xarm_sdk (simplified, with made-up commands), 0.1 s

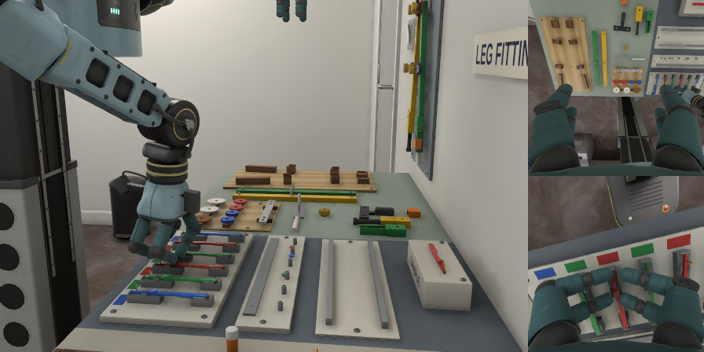R 268 -259 13, -8 3 -100, 24 97 1, 8, tips 19 -12 109, 19 12 109, -19 12 109, -19 -12 109. L 434 125 409, 0 0 -100, 0 -100 0, 112, tips 19 66 131, 19 -66 131, -19 -66 131, -19 66 131. Base. Camera 515 -957 316, -13 97 -23, 99 13 -1
right.set_servo_cartesian([267.8, -259.5, 13.3, 179.7, -5.1, 166.3])
right.set_gripper_position(60)
right.move_thumb(18.6, -11.8, 109.1)
right.move_index(18.6, 12.2, 109.3)
right.move_middle(-18.6, 11.7, 109.2)
right.move_ring(-18.6, -11.7, 109.2)
left.set_servo_cartesian([434.1, 124.9, 408.9, -179.9, 0.1, 0.0])
left.set_gripper_position(850)
left.move_thumb(18.6, 66.1, 131.0)
left.move_index(18.6, -66.1, 131.0)
left.move_middle(-18.6, -66.1, 131.0)
left.move_ring(-18.6, 66.1, 131.0)
base.move(0.0, 0.0, 0.0)

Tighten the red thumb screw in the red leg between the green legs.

right.set_servo_cartesian([269.1, -271.5, 12.8, 179.6, -5.1, 203.8])
right.set_gripper_position(61)
right.move_thumb(18.6, -11.7, 109.4)
right.move_index(18.6, 12.0, 109.5)
right.move_middle(-18.6, 11.8, 109.1)
right.move_ring(-18.6, -11.8, 109.2)
left.set_servo_cartesian([434.1, 124.8, 408.9, -179.9, 0.1, 0.0])
base.move(-0.1, 0.0, 0.0)
